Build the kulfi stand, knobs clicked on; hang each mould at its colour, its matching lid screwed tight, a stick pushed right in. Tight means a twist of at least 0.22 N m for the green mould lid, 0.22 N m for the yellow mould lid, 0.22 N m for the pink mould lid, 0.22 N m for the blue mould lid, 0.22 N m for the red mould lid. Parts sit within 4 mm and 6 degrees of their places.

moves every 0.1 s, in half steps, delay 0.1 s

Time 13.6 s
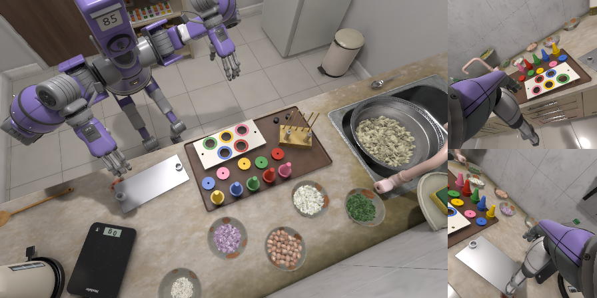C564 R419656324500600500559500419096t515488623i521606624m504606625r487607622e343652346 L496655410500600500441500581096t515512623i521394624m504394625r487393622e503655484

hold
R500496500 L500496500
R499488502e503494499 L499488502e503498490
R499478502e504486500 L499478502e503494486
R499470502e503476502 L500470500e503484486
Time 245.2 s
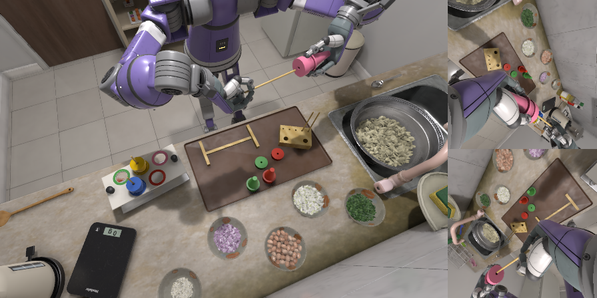C564 R518614349586511551499598480000t518537606i519553608m506544566r490541559e426627365 L556614370413509452476406526032t514478624i524432625m505430625r490457556e616634452

R500500500 L486500492
L486500492
L488500493
L493500496
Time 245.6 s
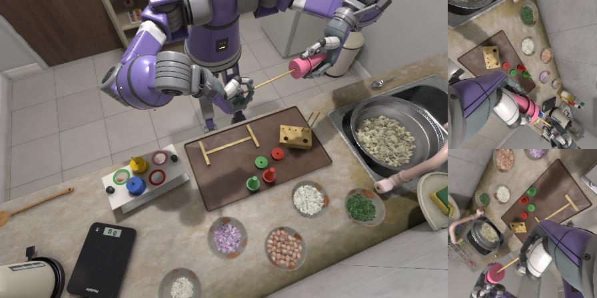C564 R518614349585512551499598479000t518537606i519553608m506544566r490541559e426627365 L553614368413509452476406525032t514478624i524432625m505430625r490457556e615634448

hold
hold
Rt500504499i501496498m500500501r500500501
R502500501t501507497i502492496
Rt501511494i502489493m500500499r500501499
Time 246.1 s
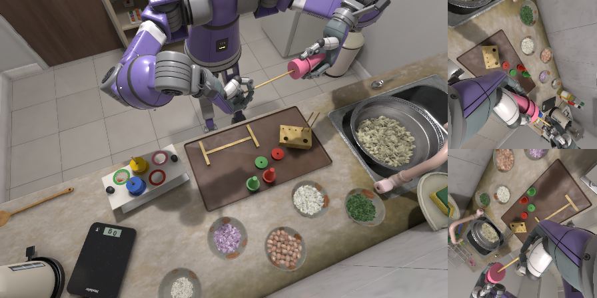C564 R518614349585512551499598479000t518537606i519553608m506544566r490541559e426627365 L552614368413509452476406525032t514478624i524432625m505430625r490457556e615634448

R503500502t501511494m500500497r500501498
R505500503t502512494i500489493r500501498
Rt502513493i501487491m500501498r500501498
R504500505t503515491i503485489
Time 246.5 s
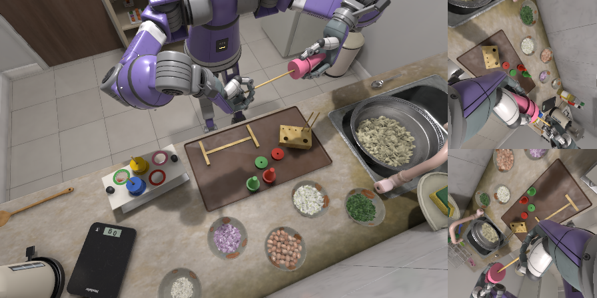C564 R518614349585512551499598479000t517537606i520552608m506544564r490542558e426627365 L553614368413509452476406525032t514478624i524432625m505430625r490457556e615634448

R504500505t504518489i504483487
R507500504t504520487i504482485m500500499
R507500504t504522485i505480483r500500499
R509500505i505479482
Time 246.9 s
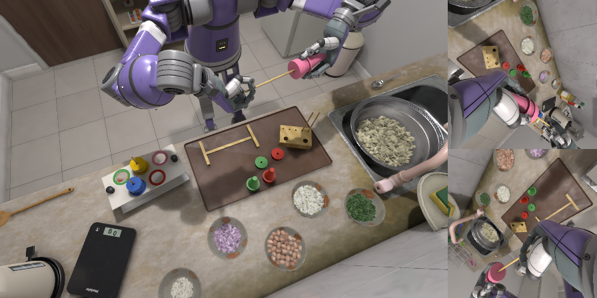C564 R519614350585512551499598479000t517537606i519553609m506545563r490543556e427627365 L553614368413509452476406525032t514478624i524432625m505430625r490457556e615634448

R509500505
R507500504
R505500503
hold
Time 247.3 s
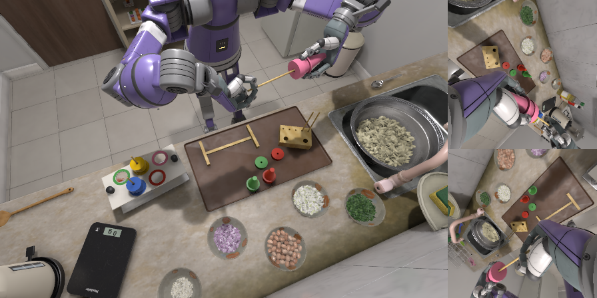C564 R520614350585512551499598479000t517537606i519553609m506545563r490543556e427627364 L553614368413509452476406525032t514478624i524432625m505430625r490457556e615634448

hold
hold
L486500492
L474500485
L467500481
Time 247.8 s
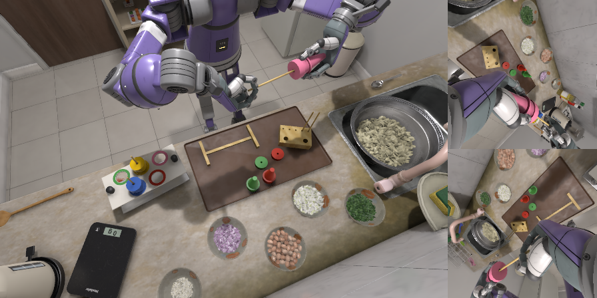C564 R521614351585512551499598479000t517537606i519553609m506545563r490543555e428627364 L552614367413509452476406525032t514478624i524432625m505430625r490457556e614634447

L466500483
L466498483
R502500504 L469498482t506460484i497520493
L469500482
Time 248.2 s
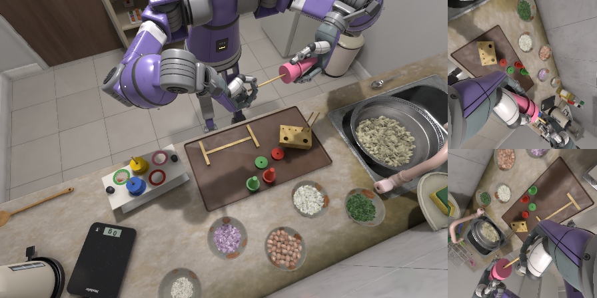C564 R520614350585512551499598479000t517537606i519553609m506545563r490543555e428627364 L545614364413510452476406525032t514478624i524432625m505430625r490457556e612633441

L467500481
L467500481
L469500482
L470500485
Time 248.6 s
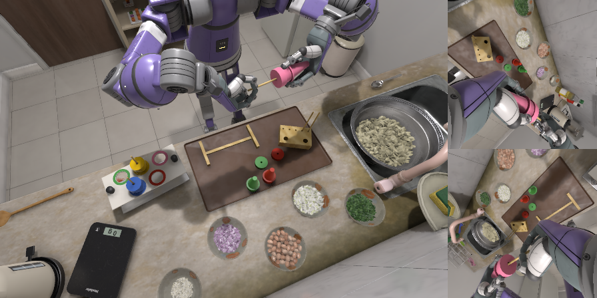C564 R520614351585512551499598479000t517537606i519553609m506545563r490543555e427627364 L539614360413510452476406525032t514478624i523431625m505430625r490457556e609633435

L473500487
L477500487
L482500487
L488500493
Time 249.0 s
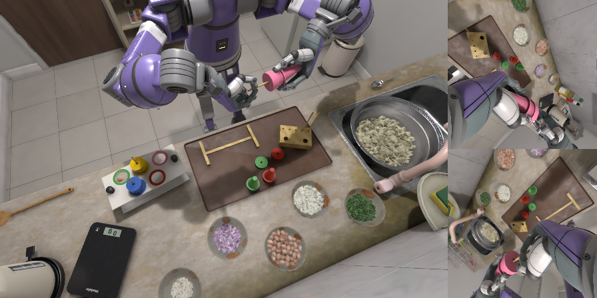C564 R520614351585512551499598479000t517537606i519553609m506545563r490543555e427627364 L534614357413509452476406525032t514478624i523431625m505430625r490457556e607633430

hold
hold
hold
Rt504520490i504480488
Rt503510501i500495503m500496510r500500501
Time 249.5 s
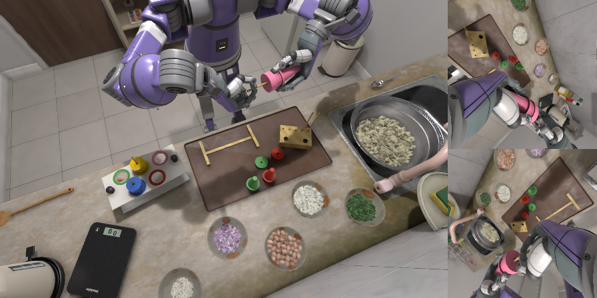C564 R520614350585512551499598479000t517538606i519553609m506545563r490543555e427627364 L533614357413509452476406525032t514478624i523432625m505431625r490457556e606633430

Rt499487516i499518517m498506540r500499503
Rt497461518i502543515m497539558r500497506
Rt496454512i504543510m498563549r500497507
Rt500464501i505530499m501554521r500498507
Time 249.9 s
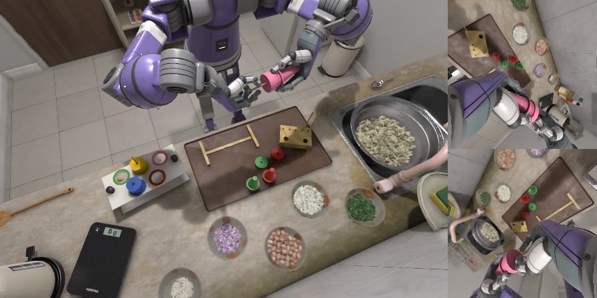C564 R521614351585511551499598479021t517525622i518572626m505550604r490542559e428627364 L533614357413509452476406525032t515478624i523432625m505431625r490457556e606633429

Rt500482498i504512498m503525504r500500505
Rt500492498i502507498m502510499
hold
hold
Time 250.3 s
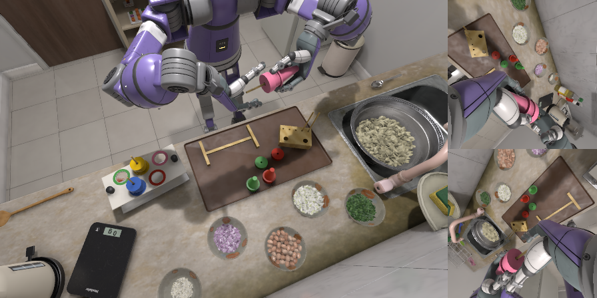C564 R521614351585512551499598479096t515488623i523602625m506603626r490540566e428627364 L533614357413509452476406525032t515478624i523432625m505431625r490457556e606632429

R502500501t500509502i500494501m500494500
R503500502501500498500t500514501i500488501m500487500
R505500503502500497500t500514500i500488500m500487500
R503500502502500497500t500510500i500490500m500488500
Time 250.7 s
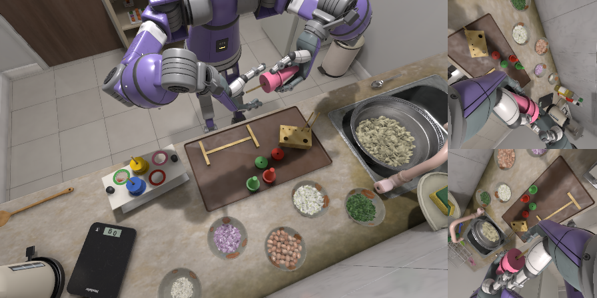C564 R521614351585511551500598480087t515496625i523598626m506600625r490540566e428627364 L533614357413509452476406525032t515478624i523432625m505431625r490457556e606632429

R504500500502500497500i500490500m500489500
R504502500t500506500i500495500m500495500
R505502503502502497500i500496500m500496500
R505500503t500504500i500499500
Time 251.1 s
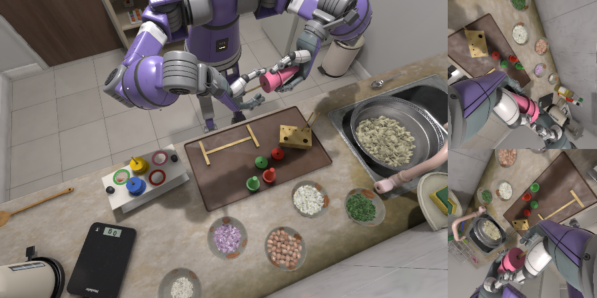C564 R522614351585508552502598481064t515507625i523586625m506586625r490540566e428628364 L533614357413509452476406525032t515478624i523432625m505431625r490457556e606632429

R503500502502500497500t500513499i500493500m500492499r500500498
R503500502502500497500t500503500i500499500m500498500r500500499
R506500501t500497500m500501500r500500501
R506500501501502498500r500500501
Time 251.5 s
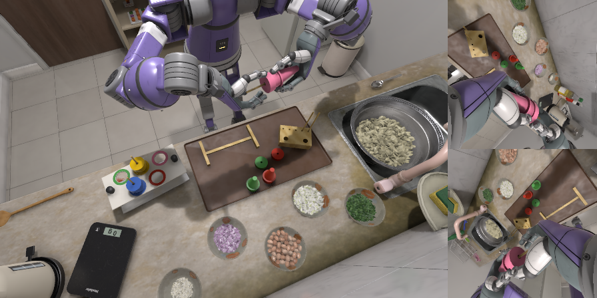C564 R523614352586505551504598482050t515515624i523581626m506580625r490540565e428629364 L533614357413509452476406525032t515478624i523432625m505431625r490457556e606632429

R505500503502502497500
R503502502502500497500
R503502502502500497500
R505500503502500497500t500504500i500497500m500498500 Lt504460484
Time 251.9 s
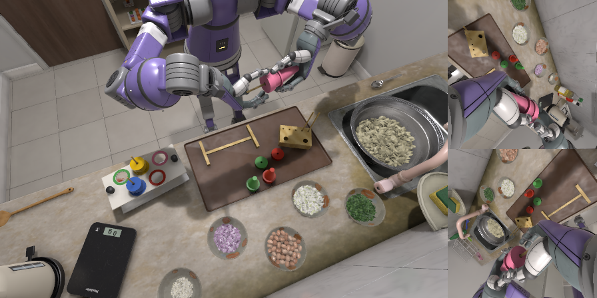C564 R524614352586503550506598483058t515510624i523584626m506583625r490540566e428630365 L533614357413509452476406525032t515478624i523432625m505431625r490457556e606632429

R505500503t500506500i500495500m500495500
R503500502502502497500
Rt500505500i500495500m500495500
R500500500t500504500i500495500m500496500
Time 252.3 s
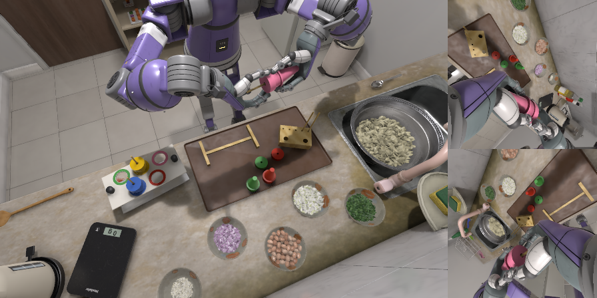C564 R525614353587500550508598485050t515514624i523579626m506580625r490540566e428631365 L533614357413509452476406525032t514478624i523432625m505431625r490457556e606632429

Rt500499500i500495500m500496500
Rt500500499i500499500m500500501
Rt501512498i500495499m500496499r500500499
Rt502525495i499490498m500490497r500500497
Rt503532492i499485497m500486495
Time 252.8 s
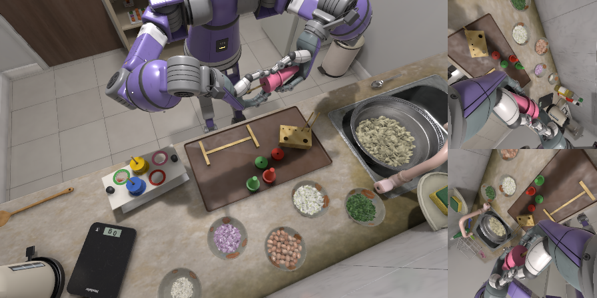C564 R525614353587500550509598485044t515516624i524575625m506576625r490540565e428631365 L533614357413509452476406525032t514478624i523432625m505431625r490457556e606632429

Rr500500497
Rt502532491i498483496m499484495r500500497 Lt503469490i498515495m500515494
Lt501489498i499505499m500505499
Rr500500497 Lt500501500i500499500m500499500
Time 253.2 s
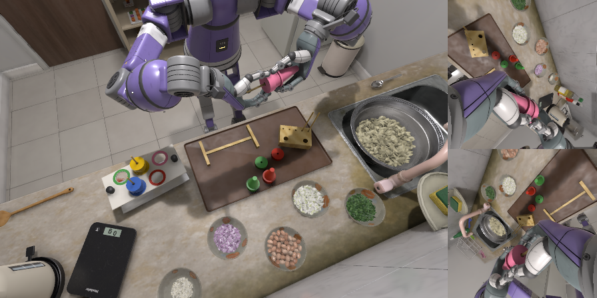C564 R525614353587500550509598485042t515518624i524575625m506576625r490540561e428631365 L533614357413509452476406525032t514478624i523431625m505430625r490457556e606632429

L502500501t500501500i500499500
Rm500485496r500501497 Lt500501500i500499500m500499500
Lt500501500i500499500m500499500
Lt501505500i500495500m500495500r500501501
Rr500501498 Lt501511500i500488500m501488500r500501505
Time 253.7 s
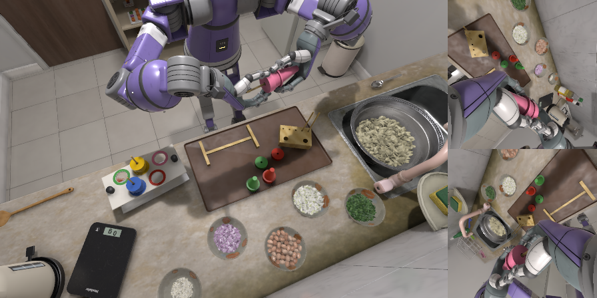C564 R525614353587500550509598485042t515518624i524575625m506576625r490541558e428631365 L533614357413509452476406525039t514481624i524428625m505427625r490457556e606633429

Li500486500m501486499r500503506
Lt500506500i500492500m501493500r500502507
L502500501i500498500r500501505
R493500496 L505500503
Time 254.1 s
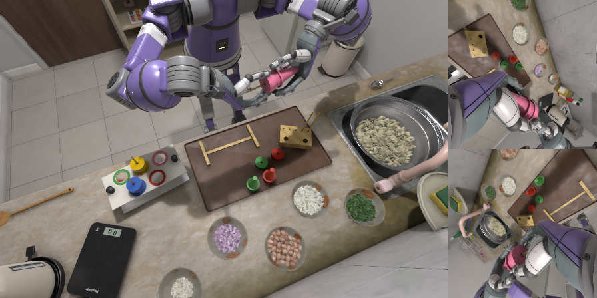C564 R525614353587500550509598485042t515518624i524575625m506576625r490542556e428631365 L533614357413509452476406525062t515491624i524415625m506414625r490460563e606633429

R486500492 L512500507t500499500m500501500r500500502
R472500484 L526500515
R460502477497500501500 L537504519499500497500
R445508475489500503500 L540516514500502493500
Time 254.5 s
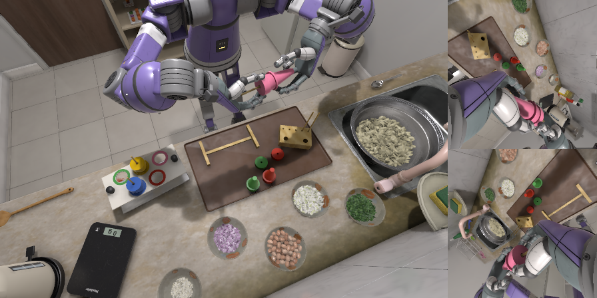C564 R521614350587500549509598485042t515518624i524575625m506576625r490542556e426631365 L537614359413510452476406525061t515491624i524415625m506415625r490460566e608633432

R433516476479500504500 L535530504501506487500
R423526477467502506500 L524548482500510477500
R419534481455502511500 L512566463501514466500
R416542486446498518500 L498578451502518457500
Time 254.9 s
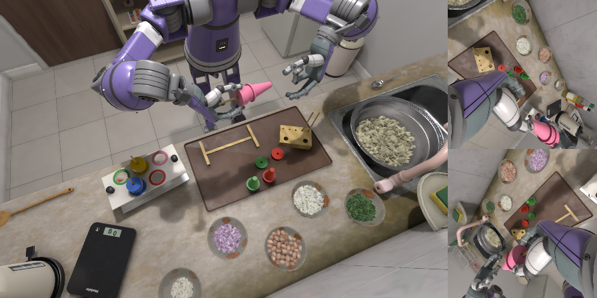C564 R506619345587513547504594466042t515518624i524575625m506576625r490542556e416632369 L544622358412521457465410527060t515491624i524415625m506415625r490460566e610634436

R412546489440494521500e424488548 L493586443502522453500
R415546488441490526500 L492586442502524448500
R416546489442486529500 L492586442502524444500
R416546489444482533500 L490586441504526440500
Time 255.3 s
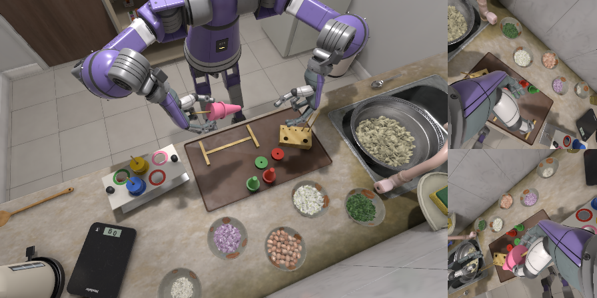C564 R487630342579547538493570429042t515518624i524575625m506576625r490542556e400630379 L543642346420553472440428534060t515491624i524415625m506415625r490460566e604634426

R420546491451480534500 L489582443505526438500
R423546490451474537500 L488580445504526437500
R423546490454470540500 L487578446504528437500
R423546490458468541500 L486576448504528437500
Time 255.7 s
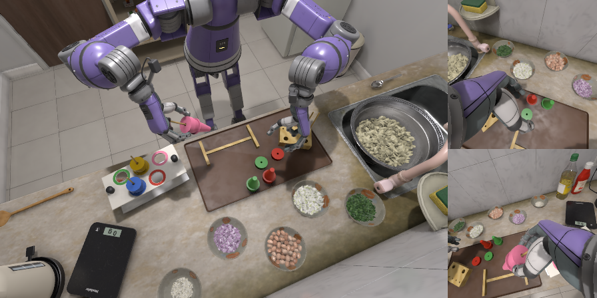C564 R469642339557578526494536407042t515518624i524575625m506576625r490542556e389628391 L542661335447584489422457547060t515491624i524415625m506415625r490460566e592631413

R424546491463466541500 L485574450504526437500
R427546490465464540500 L486566455504522445500
R431546492467464541500 L489554464502518453500
R437542494473466540500 L492540474501514466500
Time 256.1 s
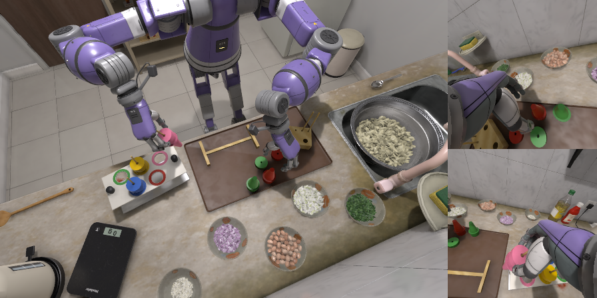C564 R451653337525596512513509401042t515518624i524575625m506576625r490542556e381623402 L541677325486599499421490561060t515491624i524415625m506415625r490460566e576629402

R449532496479470532500 L495524485500508479500
R465524496486478524500 L498512492500504488500
R479516497491486516500
R489508498
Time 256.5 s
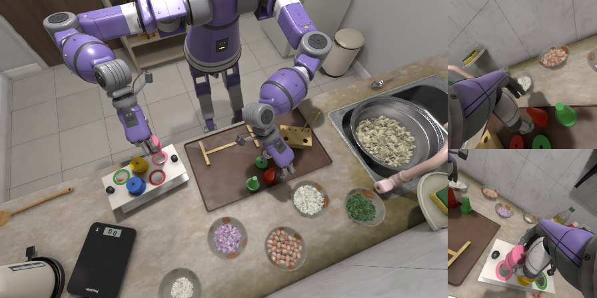C564 R440659335502600501531500405042t515518624i524575625m506576625r490542556e378618410 L540682322501600500424500565060t515491624i524415625m506415625r490460566e568630398

hold
hold
hold
R500504500 L500508500
R500510500 L499516502
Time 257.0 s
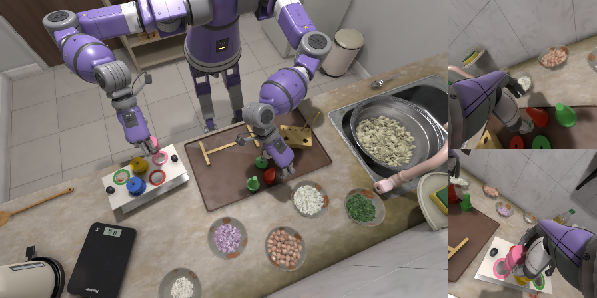C564 R439660335500600500532500405042t515518624i524575625m506576625r490542556e378617411 L540682322501600500424500565060t515491624i524415625m506415625r490460566e568630398

R500520500497500501500 L497528501
R502530501 L498540499
R502538501498500499500 L500552500
R500544500 L500560500499500502500
